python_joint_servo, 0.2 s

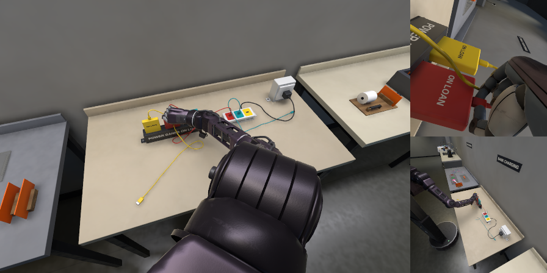R joints -3 40 11 63 -37 31 3, 488 -495 133, 80 -50 -33, 58 79 20, 0, tips 11 31 89, 15 48 91, 6 38 53, -9 35 47, -18 35 43. Torso joints 805. Base. Head -61 53. Camera 84 -66 718, 29 -53 -80, -88 -48 0
arm.servo_j([-0.059, 0.695, 0.199, 1.102, -0.650, 0.545, 0.060])
arm.gripper.move(0.000)
arm.move_thumb(0.011, 0.031, 0.089)
arm.move_index(0.015, 0.048, 0.091)
arm.move_middle(0.006, 0.038, 0.053)
arm.move_ring(-0.009, 0.035, 0.047)
arm.move_little(-0.018, 0.035, 0.043)
torso.move(0.805)
base.move(0.000, 0.000, 0.000)
head.move(-1.071, 0.921)

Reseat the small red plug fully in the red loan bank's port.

arm.servo_j([-0.047, 0.686, 0.201, 1.065, -0.652, 0.568, 0.039])
arm.move_thumb(0.017, 0.047, 0.080)
arm.move_index(0.019, 0.031, 0.080)
arm.move_little(-0.018, 0.034, 0.043)
head.move(-1.068, 0.921)
